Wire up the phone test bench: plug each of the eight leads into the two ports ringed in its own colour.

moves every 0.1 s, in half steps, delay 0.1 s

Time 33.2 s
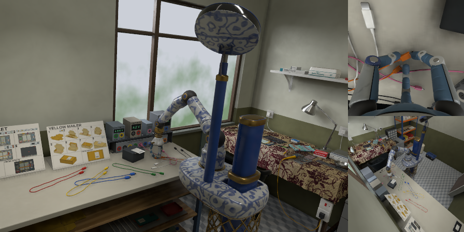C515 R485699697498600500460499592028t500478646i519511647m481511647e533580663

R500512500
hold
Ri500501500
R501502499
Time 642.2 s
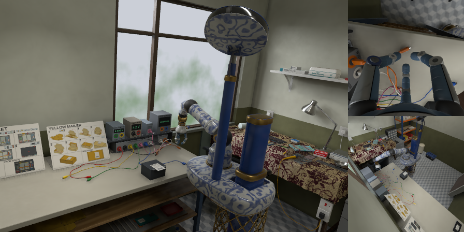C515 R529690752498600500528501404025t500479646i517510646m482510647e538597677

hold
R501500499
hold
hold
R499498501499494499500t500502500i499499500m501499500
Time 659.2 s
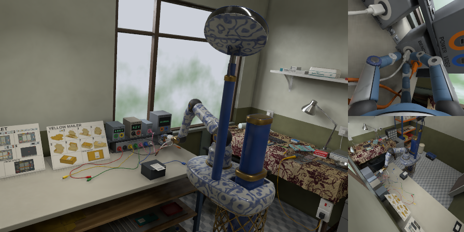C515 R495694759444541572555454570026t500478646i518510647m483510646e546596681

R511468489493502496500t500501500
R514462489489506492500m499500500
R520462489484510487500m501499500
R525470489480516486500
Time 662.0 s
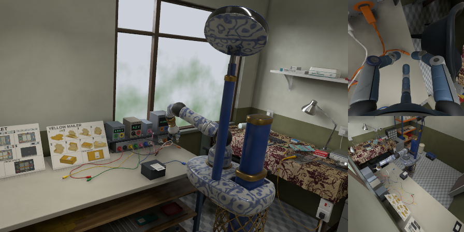C515 R522686754529590532594479475028t500478647i519511647m481511647e518601659

R511506506496534504500
R511506506496534507500
R511506506496536507500
R511506506496536507500
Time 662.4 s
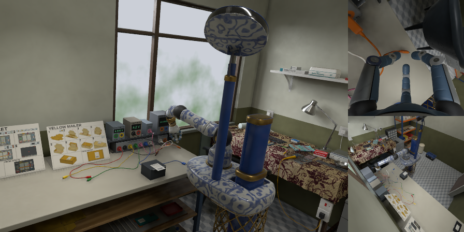C515 R524687755532593521586481452028t500478647i519511647m481511647e521607665

R510506504496536507500
R510506504499536507500
R513506504499534507500
R510506504499532507500
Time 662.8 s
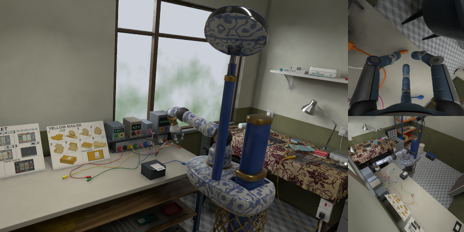C515 R526688755531594510571484431028t500478647i519511647m481511647e527612672

R510506504497528506500
R508504503499522504500
R504502501500514503500
R500500500500506503500
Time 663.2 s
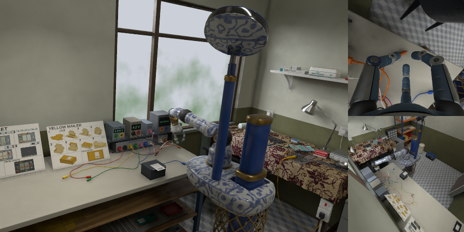C515 R528690756528596502555486418028t500478647i519511647m481511647e532615677

hold
R503500500
hold
hold
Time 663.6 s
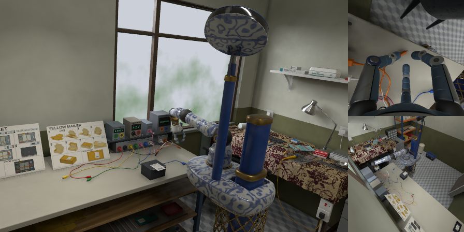C515 R528690756527596502553486416028t500478647i519511647m481511647e533615678

hold
R500510500500504500500t500501500i499500500m501499500
R500522497501506499500
R500530497501506499500
R499530496500506500500
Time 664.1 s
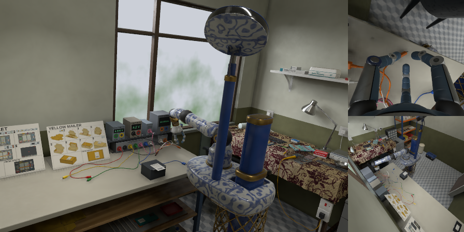C515 R529692756528596501551486415027t500479647i519511647m482511647e533617678

R500526497500506500500
R500520497
R499516496
R499514496
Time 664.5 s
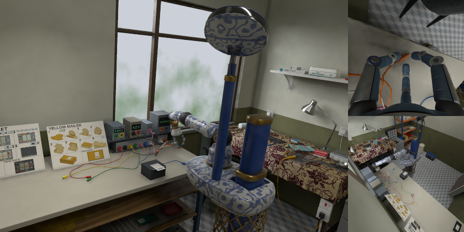C515 R528698755528596500548486413026t500479647i519511647m482510647e533620679

R500508497
hold
hold
hold
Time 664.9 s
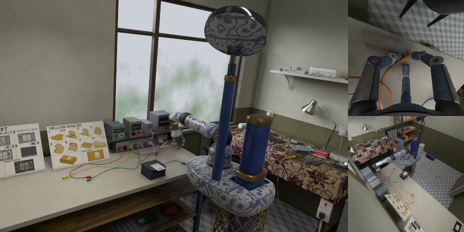C515 R528700755528596500548486413026t500479647i519511647m482510647e532621678

R499502501t500501500m501499500
Rt500505498i495497498m506497497
R499502501t500503500i498499500m502499500
Rt500505500i497498500m504498500
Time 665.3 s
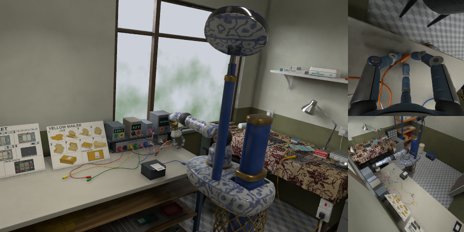C515 R528700755528596500548486413023t500480646i518510646m484510646e533621678

Ri498498501
Rt500505500i497498500m504498500
Rt500503500i496498500m503498500
Ri498499499m502499499
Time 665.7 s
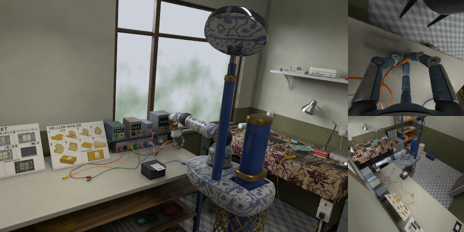C515 R528700755528596500548486413015t500485647i515508647m487508646e533622679

Rt500503498i496498498m504498498
Rm503498498
Rt500503499i496497499m503498499
Rt500503499i495497498m504497498
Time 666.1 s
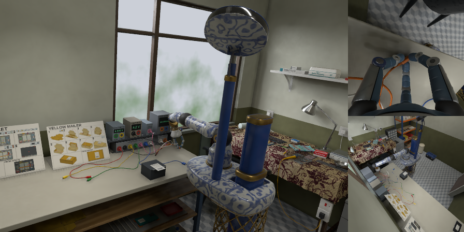C515 R528700755528596500548486413011t500488646i513508646m489507646e533622679

hold
hold
hold
R500490500500498500500
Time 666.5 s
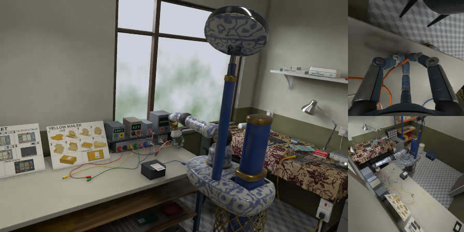C515 R528700755528596500548486413010t500488646i513507646m489506646e533622679

R500482500500496500500
R500486497500488500500
R500494497499478501500
R499496496499470501500
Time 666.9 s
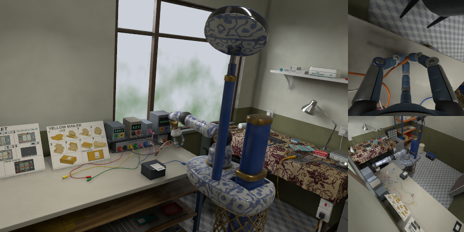C515 R528698755528596502552486416010t500488646i513507646m489506646e531619677

R499498496500466500500m504498498
R499498496500464500500i495497497
R499498496500464500500m505498498
R499496496500462503500t500504498
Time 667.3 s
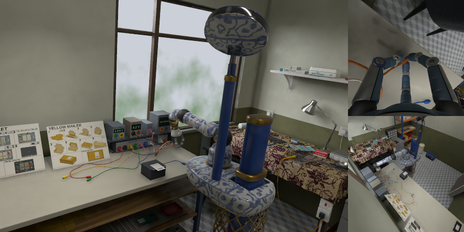C515 R528698754527596507568486428010t500488646i512507646m489506646e528614673

R499496499500464503500
R500498497500464500500i494497497
R499498496500462500500
R497498494499462501500
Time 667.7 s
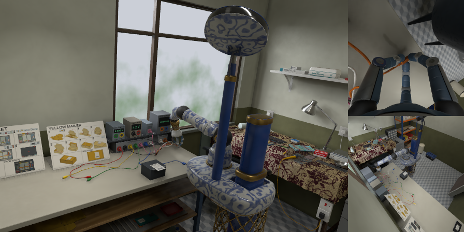C515 R527697754522596514587487453010t500488646i512507646m489506646e526607670

R500498497499464501500
R500498497499464501500i493497497m505497498
R500498497499464501500
R499498496499464501500m506497497
